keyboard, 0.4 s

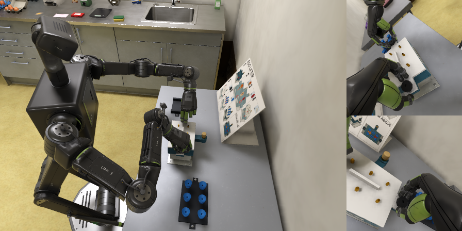R 38 818 622, 0 100 0, 99 0 -13, 21, tips 15 27 124, 24 63 125, 6 64 126, -10 42 56, -22 42 51. L 65 819 825, 0 100 0, 12 0 99, 38, tips 15 -20 124, 24 -73 125, 6 -73 125, -10 -40 66, -21 -39 59. Base. Camera 938, 1 70 71, 100 -1 0

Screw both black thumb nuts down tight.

R> s1 q22 z15 thumb 0 -8 0 index 0 8 0 middle 0 7 0 ring 0 -1 4 little -1 -1 3
